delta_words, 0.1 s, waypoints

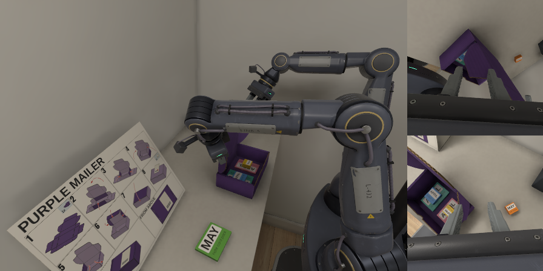R 176 422 840, -55 81 -21, -30 5 95, 42. L 50 437 567, 25 86 45, -33 -36 87, 42. Base. Camera 628, 0 54 84, 100 0 0

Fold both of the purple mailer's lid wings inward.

R left 10 down 23 away 16 tipnear 1 ccw 23 tipleft 4 L left 17 down 24 away 4 tipaway 8 ccw 15 tipright 23 B500500500
